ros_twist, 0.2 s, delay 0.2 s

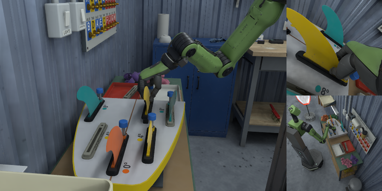R 488 -360 147, 3 -5 -100, 74 -67 5, 0, tips 16 39 123, 24 54 126, 6 52 125, -10 43 56. Base. Camera 1001 308 485, -55 -75 -36, -81 59 1

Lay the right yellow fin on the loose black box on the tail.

twist: {linear: {x: 0.000, y: 0.000, z: 0.000}, angular: {x: 0.00, y: 0.00, z: 0.00}}
gripper: {position: 0.000}
thumb: {thumb_x: 0.000, thumb_y: 0.000, thumb_z: 0.000}
index: {index_x: 0.000, index_y: 0.000, index_z: 0.000}
middle: {middle_x: 0.000, middle_y: 0.000, middle_z: 0.000}
ring: {ring_x: 0.000, ring_y: 0.000, ring_z: 0.000}
cmd_vel: {linear: {x: 0.000, y: 0.000}, angular: {z: 0.00}}
